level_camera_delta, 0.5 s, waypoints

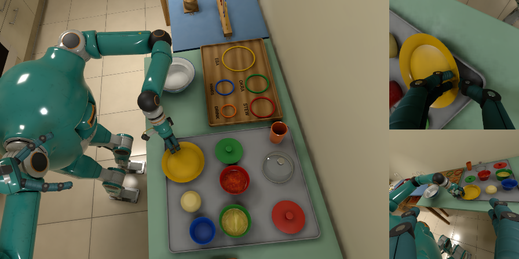R -440 637 252, 71 50 50, 39 30 -87, 126, tips 0 -75 146, 12 74 147, -12 74 147. L -177 936 409, 21 92 -33, -50 40 77, 1, tips 0 9 143, 12 -9 145, -12 -9 146. Base. Camera 1761, -9 88 46, 100 10 0

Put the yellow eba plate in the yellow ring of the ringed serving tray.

R500500500 L499474502476499485499t500478487i500521489m500523488
